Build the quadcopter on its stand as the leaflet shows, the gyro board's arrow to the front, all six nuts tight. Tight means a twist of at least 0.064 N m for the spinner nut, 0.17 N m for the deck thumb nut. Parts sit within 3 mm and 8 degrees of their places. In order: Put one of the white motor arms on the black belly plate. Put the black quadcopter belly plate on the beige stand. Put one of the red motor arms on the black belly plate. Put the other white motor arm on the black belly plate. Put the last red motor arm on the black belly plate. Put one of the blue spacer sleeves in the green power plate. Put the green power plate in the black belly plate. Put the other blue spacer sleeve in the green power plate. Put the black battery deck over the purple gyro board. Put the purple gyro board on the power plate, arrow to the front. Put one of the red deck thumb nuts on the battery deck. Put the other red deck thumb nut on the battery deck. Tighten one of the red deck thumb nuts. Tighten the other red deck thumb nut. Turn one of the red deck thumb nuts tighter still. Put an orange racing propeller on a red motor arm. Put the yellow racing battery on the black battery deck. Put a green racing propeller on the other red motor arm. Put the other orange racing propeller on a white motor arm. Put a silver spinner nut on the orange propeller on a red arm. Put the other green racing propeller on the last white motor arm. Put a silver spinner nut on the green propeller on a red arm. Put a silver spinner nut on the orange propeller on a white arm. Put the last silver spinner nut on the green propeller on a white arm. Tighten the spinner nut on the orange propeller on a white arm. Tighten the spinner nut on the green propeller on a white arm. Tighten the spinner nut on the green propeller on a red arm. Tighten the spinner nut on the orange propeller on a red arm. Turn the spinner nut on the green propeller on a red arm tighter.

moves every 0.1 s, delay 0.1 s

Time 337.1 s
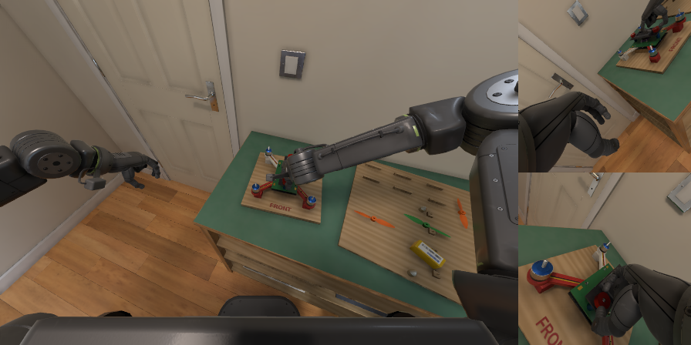C551 R522623336501600498481502598018t513518591i517560592m506538554r492535548l482535543e592543296 L420604322500600500450500413032t513483604i520438605m505438605r492466555l482468550e370559238 E500550

R501499499501442501500t501500500m500500505l500499502e525510484
R500499499500445501500i498500500m500499504l501499504e510498492
R500498501501451502500t500501500m500499504r500500502e504500497
R500497503501455502500r500500502l501499503
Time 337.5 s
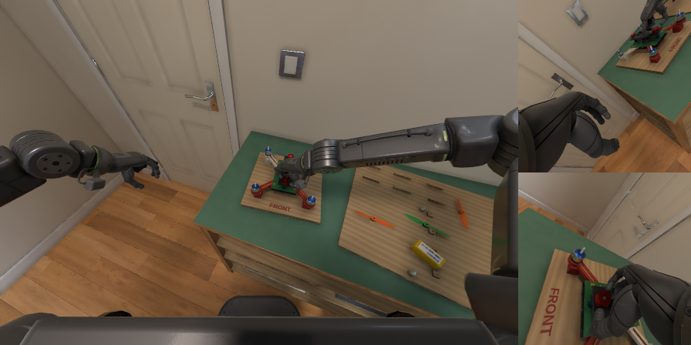C551 R522624335503600498423503563020t514517591i515561592m506537560r492533553l482533547e598544292 L420604322500600500450500413032t513483604i520438605m505438605r492466555l482468550e370559238 E500550

R500498502501457502500l500500501
R499499500500451502500r500500501l500500501
R499499499500444502500r500500501l500500501
R499499498499439502500e477531518
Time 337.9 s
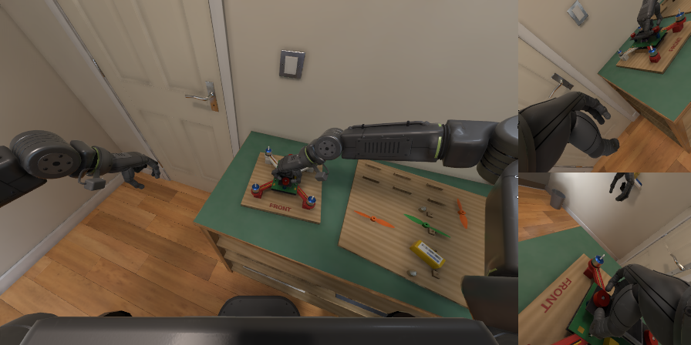C551 R522624336502600500401502513019t514517591i514561592m506537562r492533555l482533549e598555294 L420604322500600500450500413032t513483604i520438605m505438605r492466555l482468550e370559238 E500550

R499499498499438502500
R498499498500437501500e458513525
R498499498500441501500e452498525 Le500498501
R499499498500458500500
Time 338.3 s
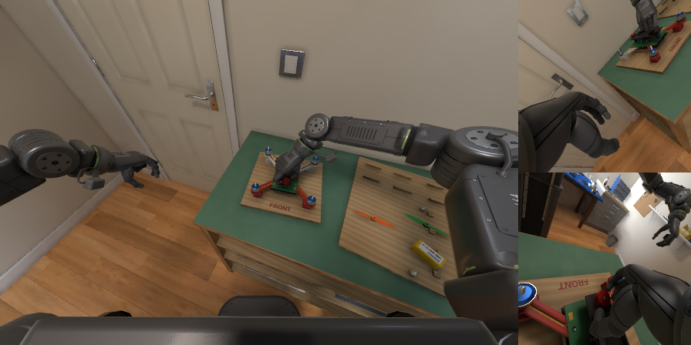C551 R521623336500600500418500443019t514517591i514561592m506537562r492533555l482533550e586560301 L420603322500600500450500413032t513483604i520438605m505438605r492466555l482468550e370559238 E500550

hold
hold
hold
hold
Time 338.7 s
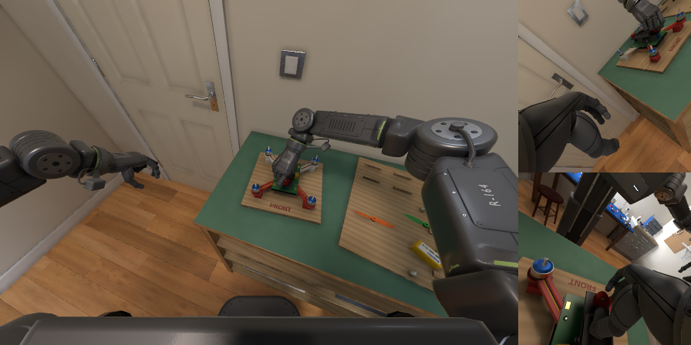C551 R521623336500600500437500423019t514517591i514561592m506537562r492533555l482533550e581559303 L420604322500600500450500413032t513483604i520438605m505438605r492466555l482468550e370559238 E500550

hold
hold
Rt501505500i500495500e498497502
hold
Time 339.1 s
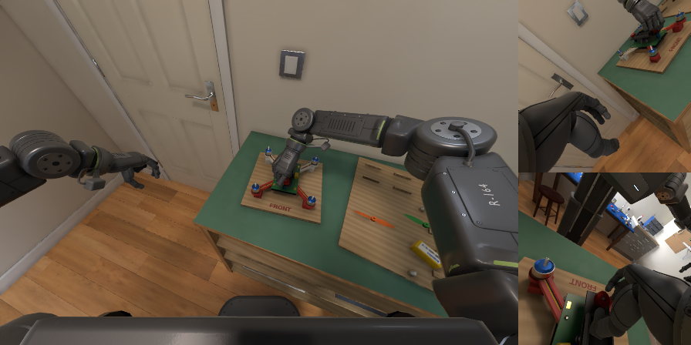C551 R521623336500600500437500423019t514518591i514561592m506537562r492533555l482533550e581559303 L420604322500600500450500413032t513483604i520438605m505438605r492466555l482468550e370559238 E500550

R501499499500501500500i500495500e497493501 Le500499501
Rt500502500i501495500e497494501
R501500499500502500500t500502500i500500499
R501500499500505500500t500499499i501497499
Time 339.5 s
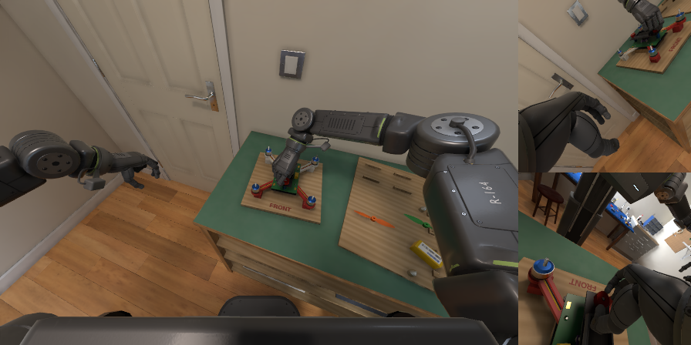C551 R521623336500600500436500423012t514522591i514556592m506537562r492533555l482533550e580556304 L420604322500600500450500413032t513483604i520438605m505438605r492466555l482468550e370559238 E500550

R502500499500523500500t500505497i501492496m500500498r500501498l500500498
R502500500501542500500t501511495i502487494m500500497r500500497
R503499500501556500500t501513495i502486493e539488479
R503499500500562501500t502514494i503485493m500500497r500500498l501500498
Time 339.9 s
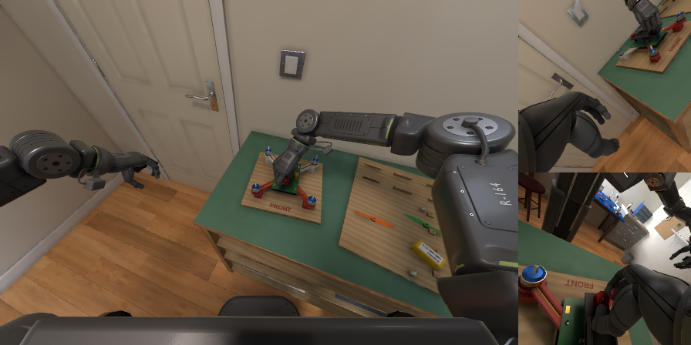C551 R521623336502600501415502447011t514522590i515555591m506537560r492534553l482533548e589555299 L420604322500600500450500413032t513483604i520438605m505438605r492466555l482468550e370559238 E500550

R503500499500563501500m500500497r500500498e527471480
R502500499500561501500t503514494r500500498l501501498e510455486
R502500498500548502500m500500497r500500498l500500498
R501500498500534502500
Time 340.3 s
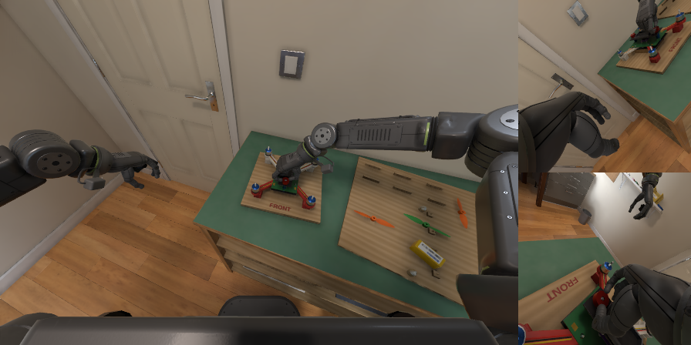C551 R521623337502600500402502517010t513523590i516555591m506537557r492534551l483533546e594542294 L420604322500600500450500413032t513483604i520438605m505438605r492466555l482468550e369559238 E500550

R501500498500524501500m500500498r499500498l500500498
R502500498500520500500m500500498r499500498e476466502
R502500498500519499500e483478501
R501501497499518500500e498496499
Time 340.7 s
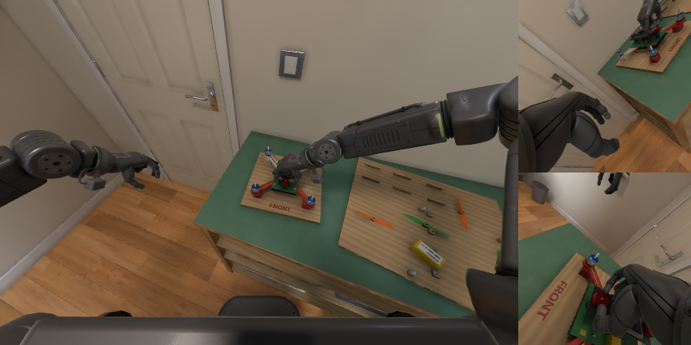C551 R522623337501600500412501547010t513523590i516555592m506537554r492534549l482533544e588530294 L420604322500600500450500413032t513483604i520438605m505438605r492466555l482468550e370559238 E500550

R500501496499522500500t504514494m500501499r500501499l500501499e520523497
R501501496500536500500
R501501498501551500500
R502500499503561500500t504514494r500501499l500501499e506540507
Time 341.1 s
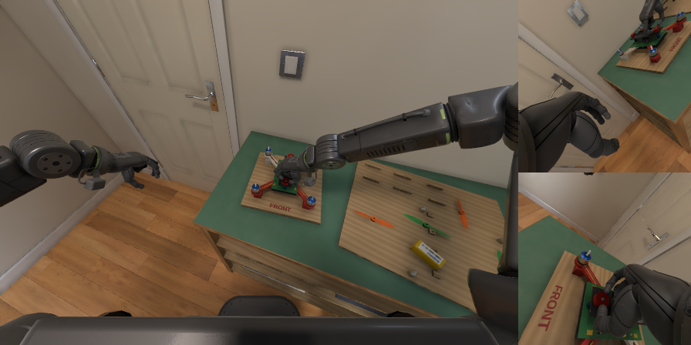C551 R521624335501600497437503578011t512523590i516555592m506538553r492534548l482534543e595540293 L420604322500600500450500413032t513483604i520438605m505438605r492466555l482468550e369559238 E500550

R501500499503564500500
R500500499502564500500e470515522
R500501499501564500500e452497526
R500501498500564500500e437477525
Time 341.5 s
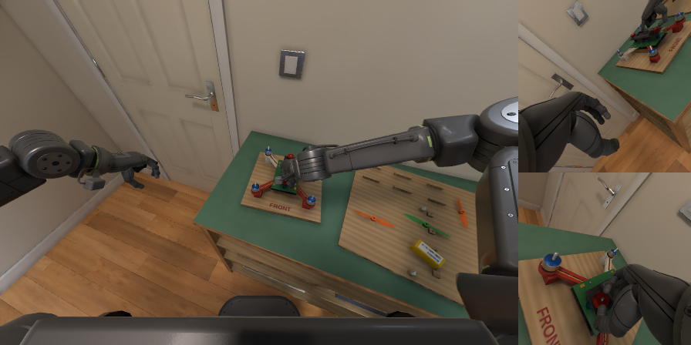C550 R522623336499600499509502600010t511523590i516555592m506538553r492535547l482535543e588546300 L420603322500600500450500413032t513483604i520438605m505438605r492466555l482468550e370559239 E500550

R500501499501557499500t503509496i501489495r500501500e434466519
R501500499501538498500t501502499i500497499r500501500e448473511
R501500500501512498500t501499500i500501500r500499500e473477502
R502500501500480499500t501498500i500502500r500499500
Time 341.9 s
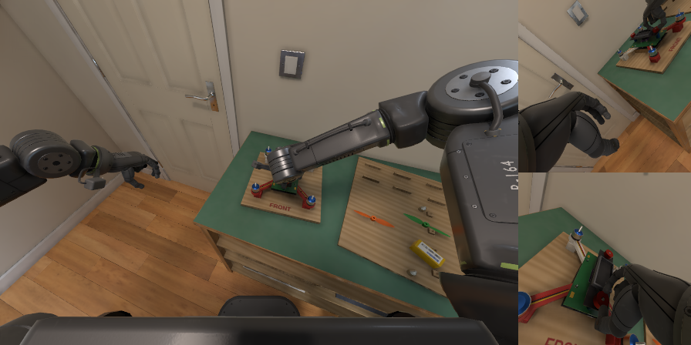C550 R522623336499600500555501583010t510524590i517555592m506538553r492536547l482535542e571536304 L420604322500600500450500413032t513483604i520438605m505438605r492466555l482468550e370559239 E500550

R502501500499456500500t501497500i500503500e530495489
R502501500499442500500t501497500i500503500e555515484
R502500499500437500500t500495501i499505500m500499502r500500502l500500501e565530479
R502500499501436500500t501497501m500499505r500499503l500499503e564534475
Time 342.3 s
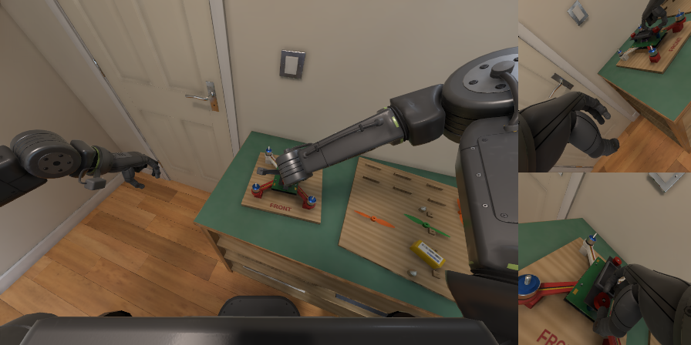C551 R522624336500600498509502600015t511520590i517558592m506538553r492535547l482535542e585539299 L420604322500600500450500413032t513483604i520438605m505438605r492466555l482468550e370559238 E500550

R502499499501436500500t502498500i499503500m500498506r500499506l501498505e551527475
R501500500501438501500t502500500i498502500m500499506l500499503e533516481
R500499500500441501500i498501500m500500504e515498489
R500499501501448502500t501500500i498500500m500501503r500500502l500500501e503492496
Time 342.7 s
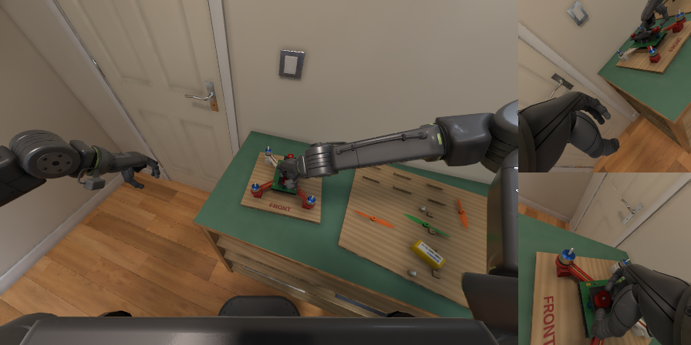C551 R522624335502600498432503573019t513518590i514562592m506536560r492534553l482534547e598545293 L420604322500600500450500413032t513483604i520438605m505438605r492466555l482468550e369559238 E500550

R500497502501455502500r500500502e505509498
R500497503502459502500i500499500
R500498500500454502500l500500501
R500499499500446502500r500500501l500500501
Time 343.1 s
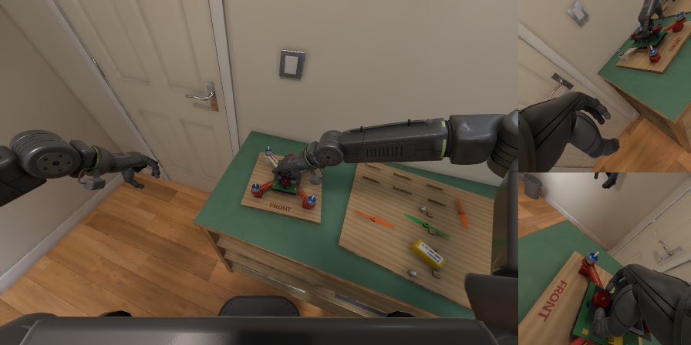C551 R522624336502600500406502535019t513517590i514561592m506537562r492534555l482533548e599550292 L420604322500600500450500413032t513483604i520438605m505438605r492466555l482468550e370559238 E500550

R499499498499439502500l500500501
R498499498500437502500l501499502e470526521
R498499498500436501500e459514525
R498499497500436501500e450499528
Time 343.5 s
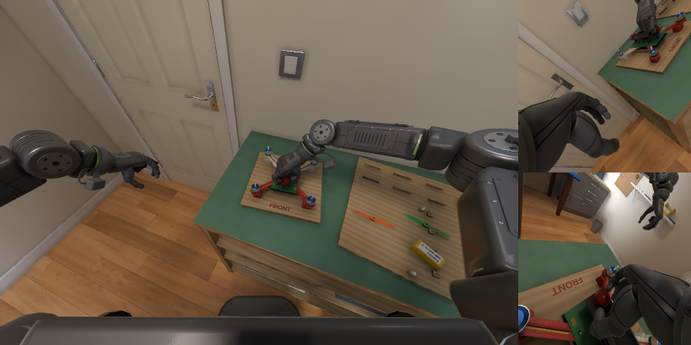C551 R521624336501600500406501465019t514517590i514561592m506537562r492533556l482533549e591561298 L420604322500600500450500413032t513483604i520438605m505438605r492466555l482468550e370559238 E500550

R499499498500451500500e457491522
R500499499500472500500
hold
hold
